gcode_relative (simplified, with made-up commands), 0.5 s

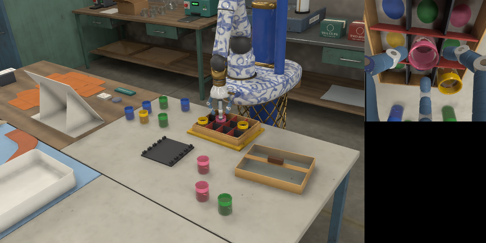R 348 82 90, 0 -1 -100, 93 -36 0, 56, tips 0 -36 146, 31 18 146, -31 18 147. Base. Camera 1557 1038 887, -62 -62 -47, -68 73 -8

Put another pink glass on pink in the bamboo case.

G91 G1 X91.6 Y43.9 Z16.4 A0.1 B-0.2 C0.9 S60.5
M100 (thumb) 0.0 -1.0 0.0
M100 (index) 1.2 0.6 0.0
M100 (middle) -1.3 0.5 0.0
